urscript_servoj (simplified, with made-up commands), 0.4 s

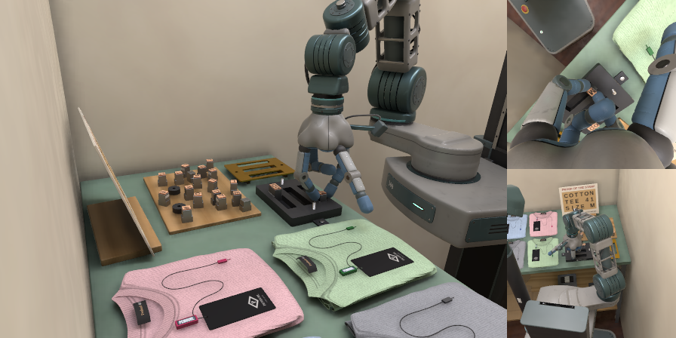R joints 71 -108 14 114 -5 51 26, 383 70 39, -2 5 -100, 97 26 -1, 13, tips 0 -16 158, 126 0 136, 0 16 158, 23 0 98. Torso joints 542. Base. Camera 650 702 353, -18 -91 -37, -98 19 2
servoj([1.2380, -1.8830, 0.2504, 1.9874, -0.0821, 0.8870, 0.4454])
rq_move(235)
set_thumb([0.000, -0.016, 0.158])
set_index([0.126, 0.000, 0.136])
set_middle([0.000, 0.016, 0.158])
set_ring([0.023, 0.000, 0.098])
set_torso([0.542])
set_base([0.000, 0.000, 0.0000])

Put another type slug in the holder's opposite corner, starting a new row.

servoj([1.2400, -1.8810, 0.2511, 1.9875, -0.0877, 0.8840, 0.4468])
rq_move(232)
set_thumb([0.000, -0.022, 0.158])
set_middle([0.000, 0.019, 0.158])
set_base([0.000, 0.000, -0.0004])
